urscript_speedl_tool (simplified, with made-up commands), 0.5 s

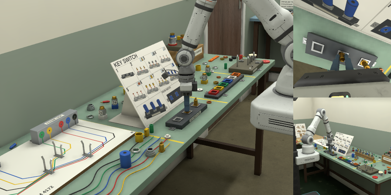R 134 640 1555, 1 100 -1, 12 1 99, 16. Base. Camera 683, -2 35 94, 100 6 0

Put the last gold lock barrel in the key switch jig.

speedl(in_tool([0.000, 0.000, -0.002, 0.00, 0.00, 0.00]), a=5)
rq_move(191)
set_base([0.000, 0.000, 0.000])
